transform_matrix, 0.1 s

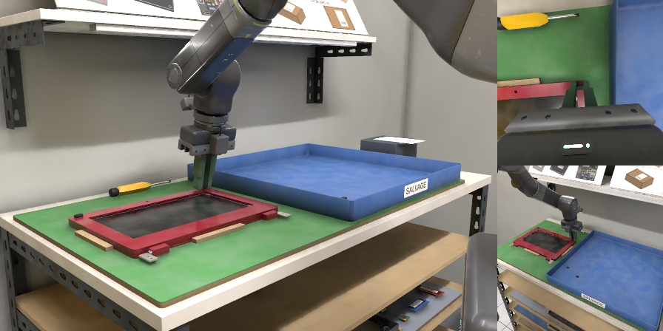R 674 -298 837, 20 -8 -98, -35 -94 0, 13. Base. Camera 179 532 1064, 42 -89 -20, -91 -42 0
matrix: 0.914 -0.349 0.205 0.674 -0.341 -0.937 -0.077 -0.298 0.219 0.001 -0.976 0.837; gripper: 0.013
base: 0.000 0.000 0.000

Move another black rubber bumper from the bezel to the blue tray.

matrix: 0.914 -0.349 0.206 0.674 -0.340 -0.937 -0.078 -0.298 0.220 0.001 -0.976 0.838; gripper: 0.000
